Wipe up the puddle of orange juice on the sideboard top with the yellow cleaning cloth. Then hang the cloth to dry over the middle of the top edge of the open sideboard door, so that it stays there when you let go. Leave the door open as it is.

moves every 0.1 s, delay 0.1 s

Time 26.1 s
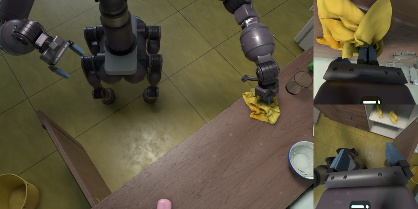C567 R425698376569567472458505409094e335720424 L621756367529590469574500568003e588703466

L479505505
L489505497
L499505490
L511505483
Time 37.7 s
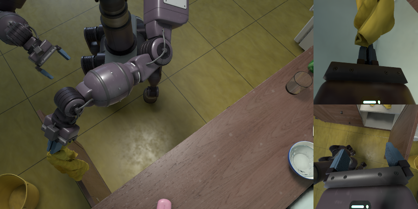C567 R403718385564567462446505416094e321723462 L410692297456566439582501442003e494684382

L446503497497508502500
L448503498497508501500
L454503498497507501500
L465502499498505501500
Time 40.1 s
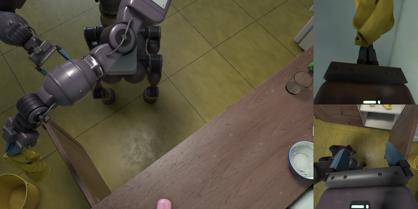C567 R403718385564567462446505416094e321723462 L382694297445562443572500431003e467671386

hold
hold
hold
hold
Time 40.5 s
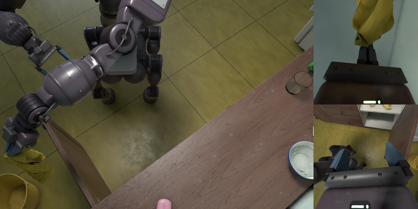C567 R403718385564567462446505416094e321723462 L382694297445562443572500431003e467671386

hold
hold
hold
hold
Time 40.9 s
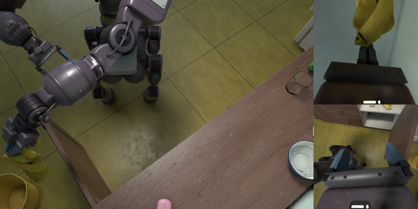C567 R403718385564567462446505416094e321723462 L382694297445562443572500431003e467671386

hold
hold
hold
hold
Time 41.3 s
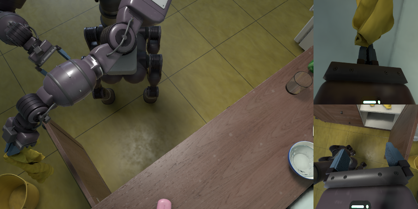C567 R403718385564567462446505416094e321723462 L382694297445562443572500431003e467671386

hold
hold
hold
hold
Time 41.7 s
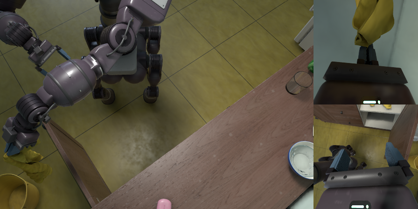C567 R403718385564567462446505416094e321723462 L382694297445562443572500431003e467671386

hold
hold
hold
hold
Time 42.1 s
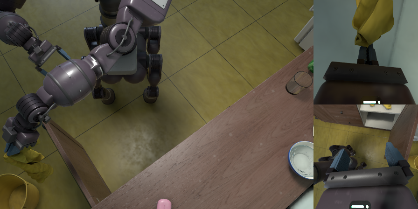C567 R403718385564567462446505416094e321723462 L382694297445562443572500431003e467671386

hold
hold
hold
hold
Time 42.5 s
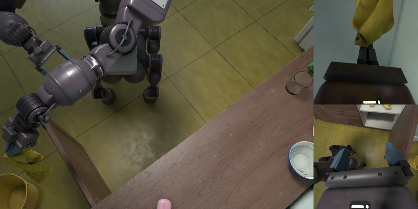C567 R403718385564567462446505416094e321723462 L382694297445562443572500431003e467671386

hold
hold
hold
hold
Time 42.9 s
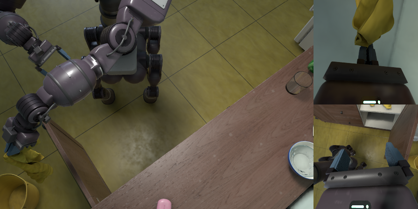C567 R403718385564567462446505416094e321723462 L382694297445562443572500431003e467671386

hold
hold
hold
hold
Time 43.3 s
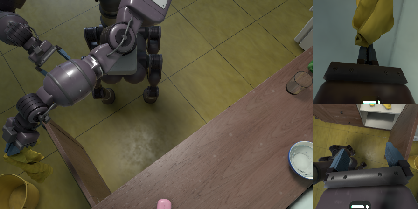C567 R403718385564567462446505416094e321723462 L382694297445562443572500431003e467671386

hold
hold
hold
hold
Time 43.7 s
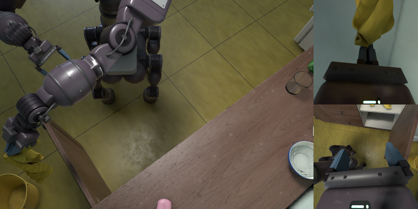C567 R403718385564567462446505416094e321723462 L382694297445562443572500431003e467671386

hold
hold
hold
Le503496497
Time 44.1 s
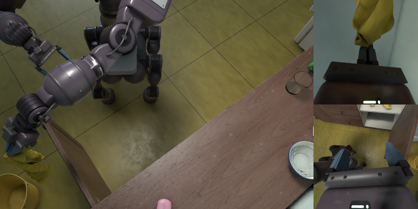C567 R403718385564567462446505416094e321723462 L382694297445562443572500431003e467671386

hold
L500499499e504492496
Le504491496
L501499499
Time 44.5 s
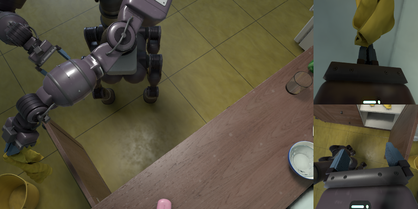C567 R403718385564567462446505416094e321723462 L381694296446562443572500431003e468668385

L501505501e504498498
L501513502e505504499
L502525504e506513501
L503538507e506522503
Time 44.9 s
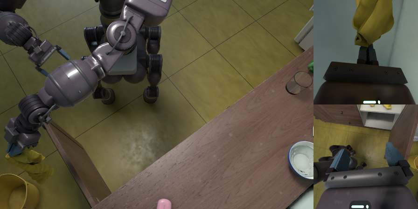C567 R403718385564567462446505416094e321723462 L382700297446562443572500431003e470670384

L504546509e505526506
L504551510e502527508
L505553511e503528508
L507553512e507526507
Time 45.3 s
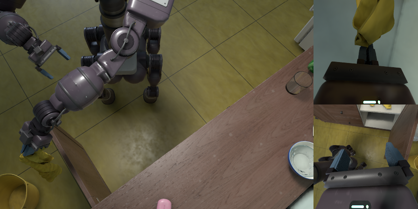C567 R403718385564567462446505416094e321723462 L384721301446562443572500431003e471681387

L512549514
L518544518
L525539522
L529533524500501501500
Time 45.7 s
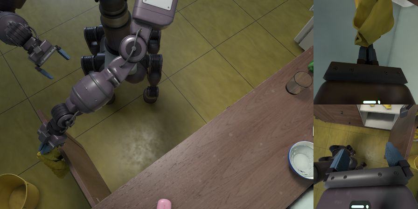C567 R403718385564567462446505416094e321723462 L391740308446562443572500431003e482694389

L531530524
L531530524
L528533522
L523537518
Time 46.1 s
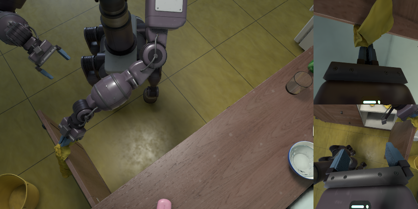C567 R403718385564567462446505416094e321723462 L404753317445561443572500431003e499708394

L515541512
L510543507499500500500
L505544505
L503545504
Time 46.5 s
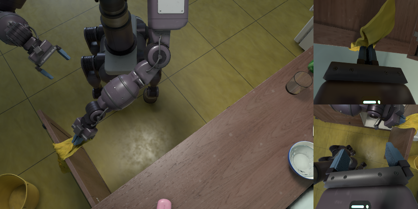C567 R403718385564567462446505416094e321723462 L409771321445560442572500431003e498715400

L502541502
L502537501
L497528501501500500500
L493514497
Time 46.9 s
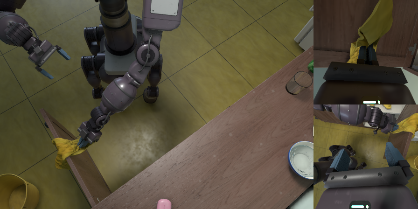C567 R403718385564567462446505416094e321723462 L409787321444560443572501430003e486715403

L493501492499500500500
L498496492
hold
hold
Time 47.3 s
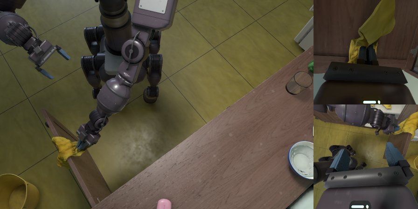C567 R403718385564567462446505416094e321723462 L407787319444560442572500430003e478710401

hold
hold
hold
hold
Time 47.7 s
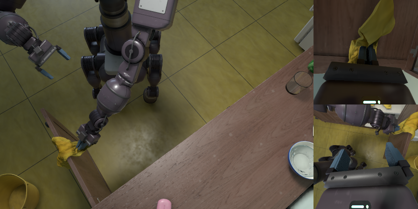C567 R403718385564567462446505416094e321723462 L407787319444560443572500430003e478710401

hold
hold
hold
L500500500500500500540
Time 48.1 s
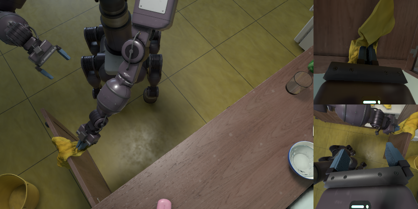C567 R403718385564567462446505416094e321723462 L407787319444560443572500430003e478710401

L500501500500500500540
L501503505501500500540
L504500505500500500540
L508498503500500500540
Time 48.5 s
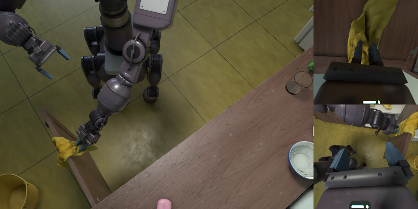C567 R403718385564567462446505416094e321723462 L408788321444560443572500430034e482713402

L509496502499500500540
L511495509500500500540
L518491514501500499527
L524484515502499499517
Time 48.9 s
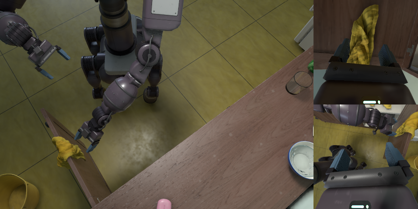C567 R403718385564567462446505416094e321723462 L413785323445561443572500431090e496720405

L526475516503499498500e552509506
L525468516504498496500e549500501
L523463513506498495500e542493496
L519462510507498495500e532490494
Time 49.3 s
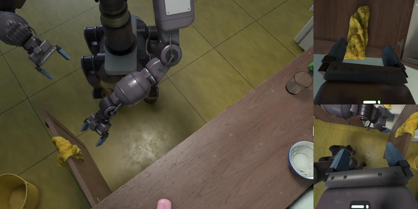C567 R403718385564567462446505416094e321723462 L425772330450567444574500433094e516721406

L516465508506498496500e525487493
L513470507505498496500e519487493
L509478505504498497500
L505487503503499498500
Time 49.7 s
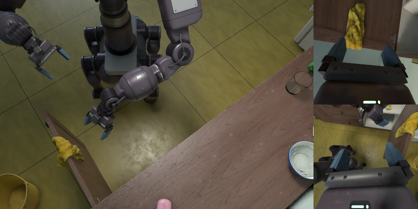C567 R403718385564567462446505416094e321723462 L431759333456573448577500436094e525717404

L502494501
hold
hold
hold
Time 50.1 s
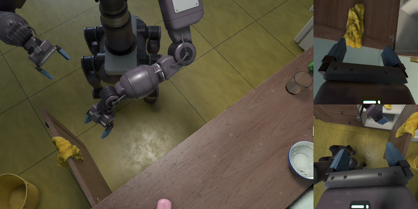C567 R403718385564567462446505416094e321723462 L432757333457574449577500436094e526716403

hold
L500500500
hold
hold
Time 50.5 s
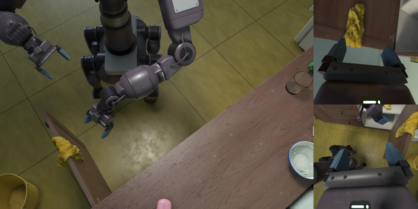C567 R403718385564567462446505416094e321723462 L432757333457574449577500436094e526716403

hold
hold
hold
hold
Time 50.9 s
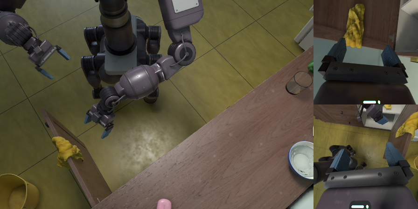C567 R403718385564567462446505416094e321723462 L432758333457574449577500436094e526716403

hold
hold
hold
hold
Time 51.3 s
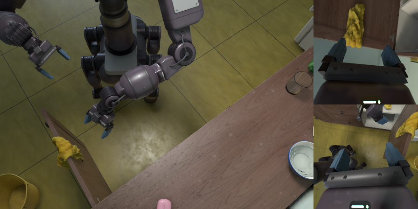C567 R403718385564567462446505416094e321723462 L432758333457574449577500436094e526716403

hold
hold
hold
hold
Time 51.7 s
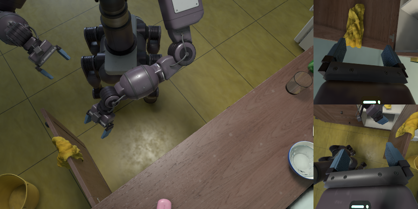C567 R403718385564567462446505416094e321723462 L432758333457574449577500436094e526716403

done
